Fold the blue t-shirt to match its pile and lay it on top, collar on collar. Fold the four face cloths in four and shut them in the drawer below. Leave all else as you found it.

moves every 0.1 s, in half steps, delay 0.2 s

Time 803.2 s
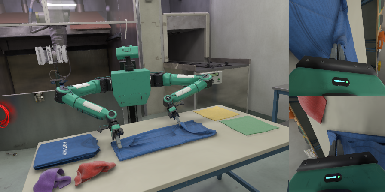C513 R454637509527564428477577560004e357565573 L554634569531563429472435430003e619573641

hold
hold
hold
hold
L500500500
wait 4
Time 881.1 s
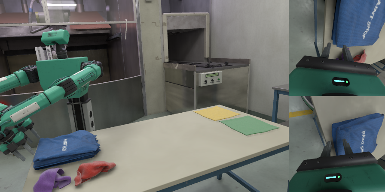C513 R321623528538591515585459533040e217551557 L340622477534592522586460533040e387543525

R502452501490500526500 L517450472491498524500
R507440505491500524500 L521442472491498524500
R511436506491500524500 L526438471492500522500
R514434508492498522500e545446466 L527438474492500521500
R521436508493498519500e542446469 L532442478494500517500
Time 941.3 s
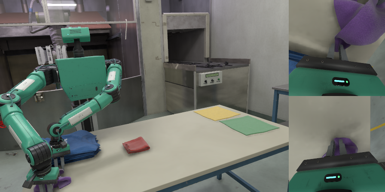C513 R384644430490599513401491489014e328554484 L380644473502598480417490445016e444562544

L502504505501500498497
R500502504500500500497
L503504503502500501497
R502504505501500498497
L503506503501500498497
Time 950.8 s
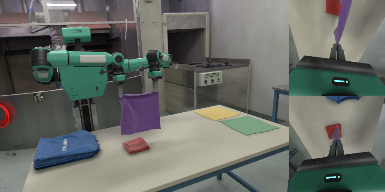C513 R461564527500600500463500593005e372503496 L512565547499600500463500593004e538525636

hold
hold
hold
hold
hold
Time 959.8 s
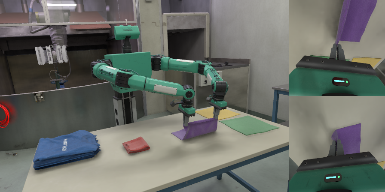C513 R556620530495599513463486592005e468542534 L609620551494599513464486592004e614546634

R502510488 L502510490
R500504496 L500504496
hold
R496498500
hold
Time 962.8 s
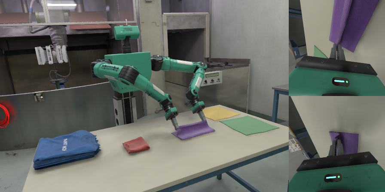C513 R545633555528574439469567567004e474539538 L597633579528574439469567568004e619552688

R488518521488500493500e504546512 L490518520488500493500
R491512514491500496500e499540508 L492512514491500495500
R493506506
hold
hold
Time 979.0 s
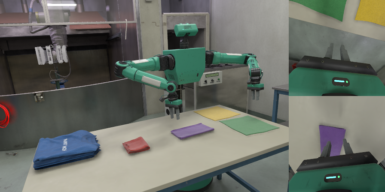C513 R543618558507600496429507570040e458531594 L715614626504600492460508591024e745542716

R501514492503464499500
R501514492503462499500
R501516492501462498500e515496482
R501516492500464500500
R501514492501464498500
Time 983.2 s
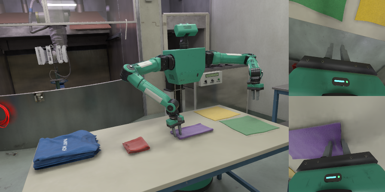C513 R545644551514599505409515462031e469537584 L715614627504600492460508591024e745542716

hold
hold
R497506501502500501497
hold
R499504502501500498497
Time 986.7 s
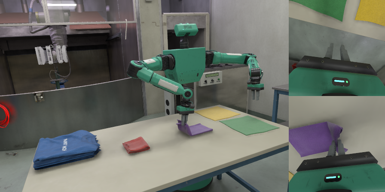C513 R559627557484599493409483462009e485530573 L715614626504600492460508591024e745542716

R539486517492498521500
R539492517492500521500
R539498517490500520500e588500471
R539502517490500520500e591500475
R539504517492500521500
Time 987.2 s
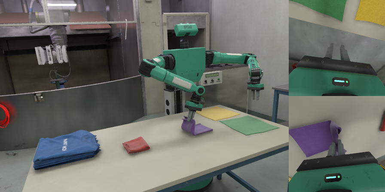C513 R570624561466593486414463464008e506529564 L715615626504600492460508591024e745542716

R540504519492500521500
R540506519493500519500
R539510517493500519500
R535512515492498521500
R534514517492498521500
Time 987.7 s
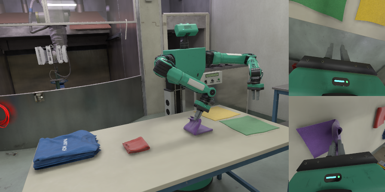C513 R581626566449584480423445467008e530532561 L716614627504600492460508591024e745542716

R534518517491500518500
R533524515491500518500
R529530513492500521500
R525528512494500517500
R522524510493500512500
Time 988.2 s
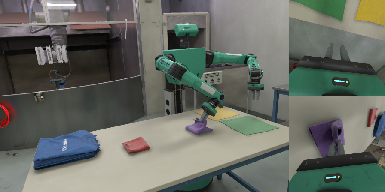C513 R591632570435571474435430472008e553540563 L716615627504600492460508591024e745542716

R514518508495498509500
R509512505497498507500
hold
R499502502
hold
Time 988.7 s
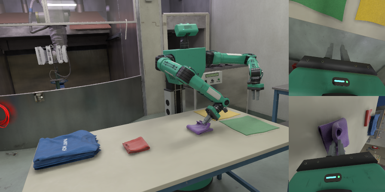C513 R595636571429564471441423474008e562545566 L716615627503600492460508591024e745542716

hold
hold
hold
R496498500
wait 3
R499500502500500500522
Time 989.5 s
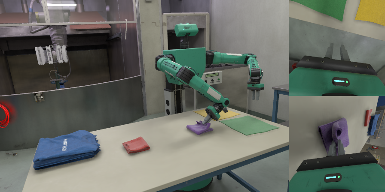C513 R595636571429564471441424474008e562545566 L716615627503600492460508591024e745542716

R503500503
hold
hold
hold
hold
hold
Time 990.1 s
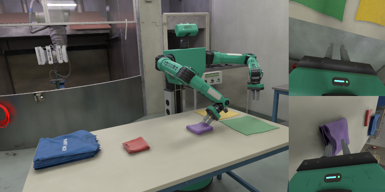C513 R595637572429564471441423474030e562546566 L716615627503600492460508591024e745542716

R505498504 L497498497500500500506
R514494508501500496500 L497498490
R525488512502500494500 L500500483
R533484515504502491500 L500500477502502501500
R535478515506502485500 L501500470
R530474511507500481500 L499500463
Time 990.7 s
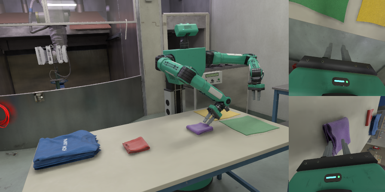C513 R601635574432568472438426473030e564545567 L716615623503600493461508592030e745542713

R521472508508500478500 L499500463502502501500
R515474506509500476500 L499500463
R511476504509500476500 L499502463
R511476504509500476500 L501502464503502499500
R512476502509500476500 L501502464
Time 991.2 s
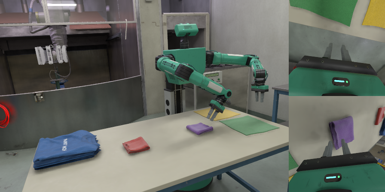C513 R607628576447582478425443468030e557539564 L716616613502600494462506592030e744544703

R512480502508502478500 L502500462
R510484502505510481500 L499500463502500501500
R510484502503516482500 L499500463502502501500
R511484500502518484500 L502500462e489500455
R513484499502520484500 L501500464500502500500
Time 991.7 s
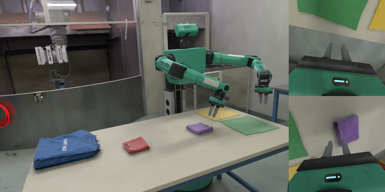C513 R611623576463592486413461470030e547537562 L717617602502600497463504593030e742546692

R513484494500520483500 L499500463
R513486494500520483500 L501502464502502501500
R514486492502520484500 L501502464
R514488492502518484500 L499500463
R512490490500518483500 L501500464502502501500
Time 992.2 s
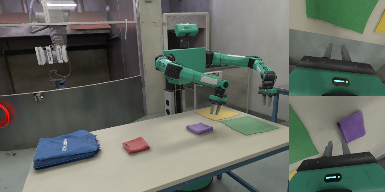C513 R615619575476597493404475487030e541537561 L718618592501600498465502594030e739547683

R512490490500520483500 L501500464
R512492490501518485500 L499500468
R510494491501514487500 L499500474500500500500
R508496495499510491500 L501498481
R505496498500506494500 L499498487
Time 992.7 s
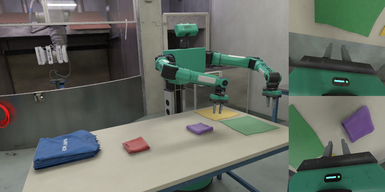C513 R619617571489599496401489503030e536538561 L719618583500600500466500594030e736548674

hold
hold
L499498502
hold
R498500499500502500500
R503500497500504500500 L496500499
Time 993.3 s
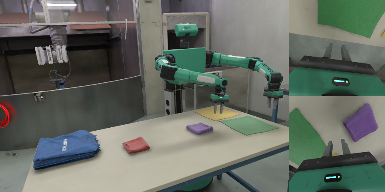C513 R620617571492600497400492505030e535538561 L719618581500600499466501594030e735548672

R508498495501508498500 L495502496502502501500
R518498487499516497500 L495506492
R525500484499522497500 L494510487
R532502478500526496500 L494512483503500499500
R535504475500530496500 L493514480
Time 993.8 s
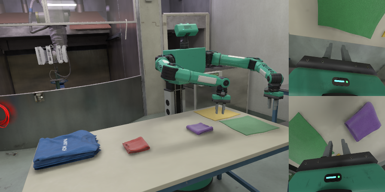C513 R624617568493600497402493516030e537539561 L718620579500600500466499594030e733549670

R536506473500532496500e535504503 L489514479502502501500
R536508473500532496500e535508505 L491514479e480504467
R536506473500532496500 L493514480502502501500
R536508473500532496500 L493514480
R534510472500532496500 L491516479502500501500
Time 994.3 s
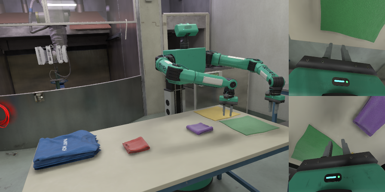C513 R634619561496600499410497544030e545541562 L717624573499600503468497595030e729551662

R532512472500532496500 L491516479502500501500
R532512472500532496500 L491516479502502501500
R532512472499532497500 L491514479
R530514471501530498500 L491514479
R530518471502530501500 L491514479503500499500
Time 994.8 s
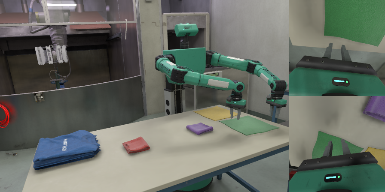C513 R643623552499600501428499569030e553545564 L715629567498600505468495595030e723554655

R530522473504532501500 L493514480
R528528472503532503500 L491514479502502501500
R527532469503532503500 L491514479502502501500
R525534473504530501500 L491514479502502501500
R522530476504528501500 L494512483
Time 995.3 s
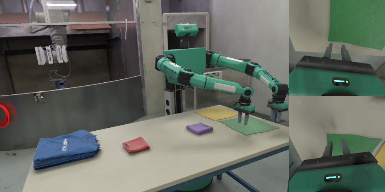C513 R652630544498600505452495587030e566551568 L713634561498600507469493595030e715556648

R519526479501524503500 L492510486
R514520486501516503500 L495506492500500500500
R507512492500510500500 L496504494
hold
R497500501500502500500
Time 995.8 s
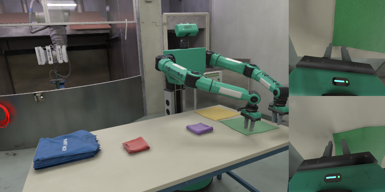C513 R657637539497600508469491595030e577556574 L712637557497600508470492595030e710558643

R497498501
hold
hold
hold
hold
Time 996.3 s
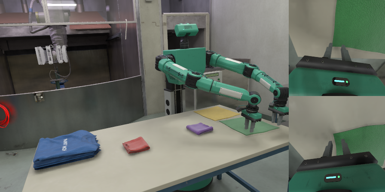C513 R657637539497600508470491595030e577556575 L712637556497600508470492595030e710558643

R497496503
L497496503
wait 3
R495502502 L497500501
R495506502 L497506501
R492514503 L497514503
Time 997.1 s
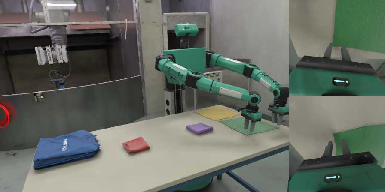C513 R657637539497600508470491595030e577556574 L711637556497600508470492595030e710558643

R490520505 L497520503
R488522504 L497522503
R490522503 L497522503
R492518503 L497516503
R494510504 L497510503
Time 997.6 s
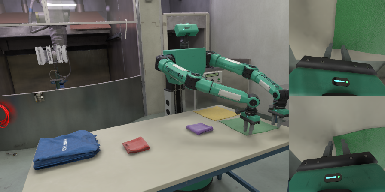C513 R655642539497600508470491595030e576559575 L711642556497600508470492595030e707561642

R495502502
L497504503
R496502500500500500500
hold
R495502502500500500497 L497504503503500499497
hold
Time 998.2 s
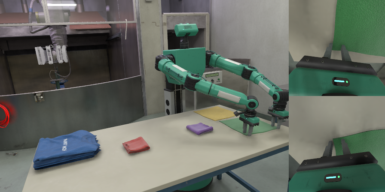C513 R655644539498600508470492595030e576560575 L711644557497600507470492595030e707562642

R496502500500500500497 L497502503502500501497
hold
R497502501500500500497 L498502506500502500497
hold
R497502501500500500497 L499502504500500500497
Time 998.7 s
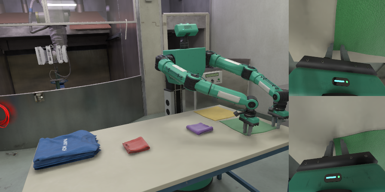C513 R654644539498600508470491595022e576560575 L711644556498600508470492595021e706562641

hold
R497502501500502500497 L497502503500500500497
hold
R497502501497500501497 L499502504502500501497
hold
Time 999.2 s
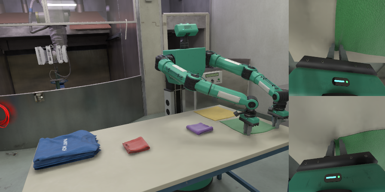C513 R654644539498600509470491595017e576560575 L711644556498600508470492595016e706562642

R497502501500500500497 L499502504500500500497
hold
R497504501500500500497 L499502504500500500497
hold
R496504500498500499497
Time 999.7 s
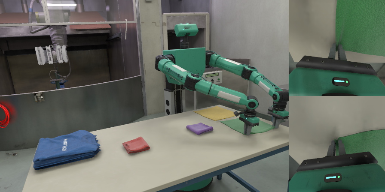C513 R654644539497600509470491595008e576560575 L711644556497600508470492595005e706562642

hold
hold
hold
hold
R496504500500500500508
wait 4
R496504500499500502504 L499502504500500500497
hold
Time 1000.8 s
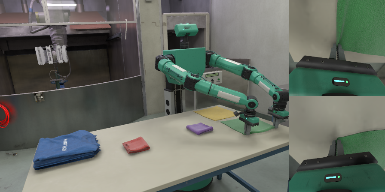C513 R654644539498600508470491595005e576560575 L711644556497600508470492595005e706562642

R496504500500502500504
hold
hold
L499502504500500500504
hold
